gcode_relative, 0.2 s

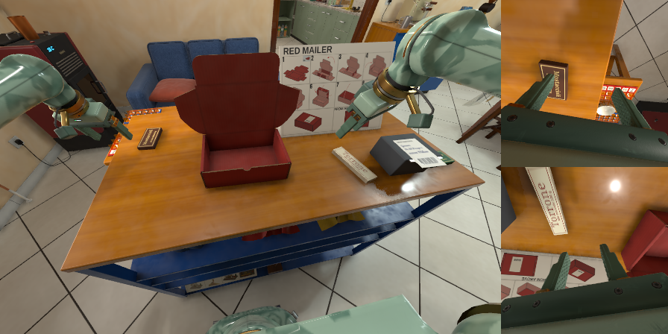R 497 -343 148, 31 5 -95, -32 95 -6, 49. L 688 337 80, 30 -6 -95, 17 99 -1, 92. Base. Head -11 49. Camera 183 -15 418, 65 -13 -75, -19 -98 0

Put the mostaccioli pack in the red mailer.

M100 (base) 0.7 -1.4 -0.1
